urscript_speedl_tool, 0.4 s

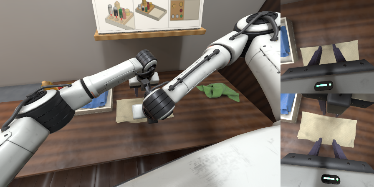R 29 438 252, -6 91 42, 99 -1 15, 47. L 8 437 383, -4 96 28, 99 0 15, 47. Base. Head -19 49. Camera 1302, 0 75 66, 100 0 0

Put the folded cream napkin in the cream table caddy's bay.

speedl(in_tool([-0.009, -0.001, 0.021, 0.00, 0.00, 0.00]), a=5) # right
rq_move(161) # right
speedl(in_tool([-0.007, 0.002, 0.022, 0.00, -0.01, 0.00]), a=5) # left
rq_move(162) # left
set_base([0.000, 0.000, 0.000])
set_head([0.00, 0.00])
